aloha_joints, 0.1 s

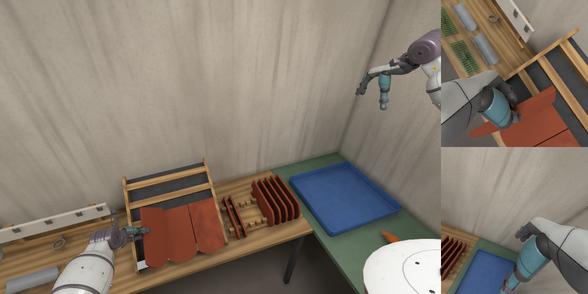R joints 121 52 -68 81 -101 98 -154, 722 -380 763, 0 0 -100, 100 0 0, 119, tips 21 -14 152, 30 130 154, 6 130 155. L joints 101 95 -104 95 96 -48 94, 584 660 261, 43 -68 -60, -23 -72 65, 7, tips 22 -40 153, 32 -66 154, 6 -68 154. Torso joints 555. Base. Camera -30 324 1182, 79 -7 -61, -13 -99 -5
[1.762, 1.654, -1.812, 1.665, 1.678, -0.839, 1.640, 0.06, 0.022, -0.040, 0.153, 0.032, -0.066, 0.154, 0.006, -0.068, 0.154, 2.120, 0.903, -1.187, 1.411, -1.764, 1.706, -2.681, 1.00, 0.021, -0.014, 0.152, 0.030, 0.130, 0.154, 0.006, 0.130, 0.155, 0.555, 0.000, 0.000, 0.000]

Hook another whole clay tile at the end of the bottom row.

[1.749, 1.655, -1.806, 1.595, 1.765, -0.840, 1.538, 0.00, 0.027, -0.069, 0.142, 0.029, -0.050, 0.147, 0.007, -0.056, 0.148, 2.118, 0.906, -1.187, 1.410, -1.763, 1.705, -2.684, 1.00, 0.021, -0.014, 0.152, 0.030, 0.130, 0.154, 0.006, 0.130, 0.155, 0.555, 0.000, 0.000, 0.000]
